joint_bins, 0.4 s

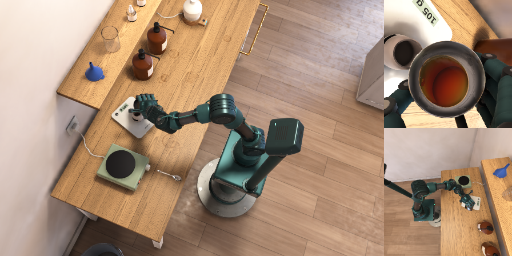R joints -24 25 105 42 21 57, 639 42 115, 52 -45 -73, 32 -69 65, 66, tips 0 -44 144, 35 30 146, 12 39 147, -12 40 147, -35 35 146. Camera 194 789 1797, 8 -39 -92, -93 -37 7

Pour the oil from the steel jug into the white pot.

127 130 126 131 128 125 103 128 128 128 128 128 128 128 128 128 128 128 128 128 128 128
